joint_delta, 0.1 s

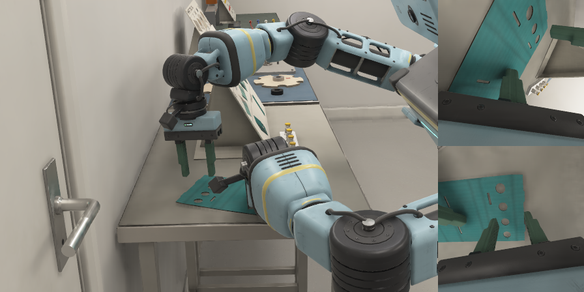R joints 149 11 -119 59 -55 85 -36, 634 -104 890, -7 2 -100, 97 -24 -7, 46. L joints 116 28 -82 104 91 -44 78, 524 -68 857, 11 -78 -61, 6 -61 79, 0. Torso joints 269. Base. Camera 550 1016 1341, 3 -94 -34, -100 -2 -4

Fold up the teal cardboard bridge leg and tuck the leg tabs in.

R493502499503495491502500 L498505493530478501533500 B500500500
